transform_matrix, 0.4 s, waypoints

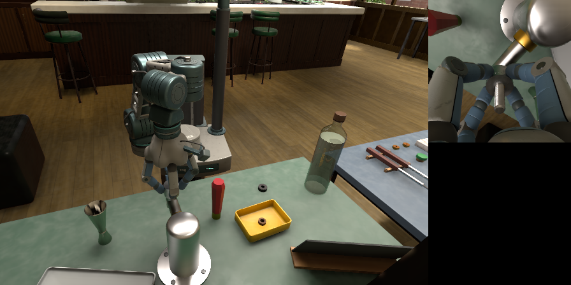R 488 -61 1098, 1 0 -100, 11 -99 0, 31, tips 0 -25 156, 25 0 157, 0 25 157, -25 0 157. Base. Camera 987 -54 1556, -82 16 -55, 17 98 4
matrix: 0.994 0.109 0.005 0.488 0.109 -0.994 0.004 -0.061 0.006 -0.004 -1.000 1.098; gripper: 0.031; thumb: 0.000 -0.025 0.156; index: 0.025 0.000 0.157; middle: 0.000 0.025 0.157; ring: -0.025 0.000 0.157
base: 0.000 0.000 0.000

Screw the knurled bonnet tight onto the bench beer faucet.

matrix: 1.000 0.022 0.006 0.488 0.022 -1.000 0.004 -0.061 0.006 -0.004 -1.000 1.100; gripper: 0.016; thumb: 0.000 -0.008 0.149; index: -0.004 0.001 0.141; middle: -0.001 -0.005 0.141; ring: 0.005 0.001 0.141
